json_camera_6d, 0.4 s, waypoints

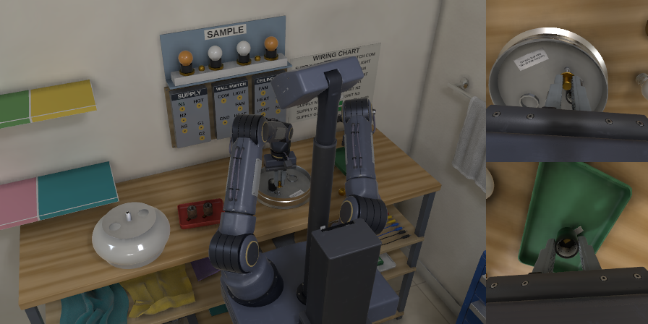R 448 -23 1967, 3 81 58, 66 -45 60, 33. L 135 76 1780, 2 81 58, -98 12 -13, 13. Base. Camera 2042, -3 -81 -58
{"right": {"position": [0.448, -0.023, 1.967], "rotation": [-0.753, -0.367, 0.546, 0.658, -0.455, 0.601], "gripper": 0.033}, "left": {"position": [0.135, 0.076, 1.780], "rotation": [0.172, 0.572, -0.802, -0.985, 0.118, -0.127], "gripper": 0.013}, "base": [0.000, 0.000, 0.000]}

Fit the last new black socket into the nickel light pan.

{"right": {"position": [0.448, -0.023, 1.967], "rotation": [-0.753, -0.368, 0.545, 0.657, -0.456, 0.600], "gripper": 0.027}, "left": {"position": [0.136, 0.093, 1.793], "rotation": [0.173, 0.572, -0.802, -0.985, 0.119, -0.128], "gripper": 0.000}, "base": [0.000, 0.000, 0.000]}
